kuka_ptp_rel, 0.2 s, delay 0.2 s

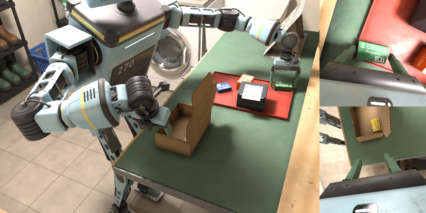R joints 107 62 -71 107 112 -90 -57, 452 -262 1036, -10 41 -91, 97 22 0, 65. L joints 99 53 -84 50 102 -75 -71, 593 501 857, 11 -24 -96, -90 -43 1, 96. Torso joints 434. Base. Camera 942 -813 1662, -53 61 -59, 78 63 -5

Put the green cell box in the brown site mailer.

L: PTP_REL {A1 -0.07, A2 -0.08, A3 0.03, A4 -0.13, A5 0.03, A6 0.02, A7 -0.07}
L: GRIP(68.4)
